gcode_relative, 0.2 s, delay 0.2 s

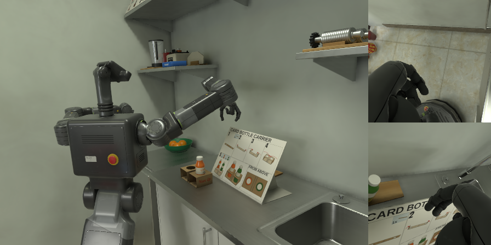R 419 -496 1242, -2 2 -100, -13 -99 -1, 60, tips 15 9 124, 24 85 126, 6 84 125, -10 40 66, -22 39 59. L 515 172 1083, 0 -42 -91, 0 -91 42, 18, tips 17 -24 106, 17 -70 108, 6 -44 74, -10 -40 66, -22 -39 60. Base. Camera -983 -575 1507, 95 23 -19, 22 -97 -6

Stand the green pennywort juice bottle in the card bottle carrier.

T1 G91 G1 X28.2 Y-35.1 Z-13.3 A0.0 B0.1 C-1.1 S60.3
T2 G91 G1 X0.0 Y0.0 Z0.0 A0.0 B0.0 C0.0 S17.7
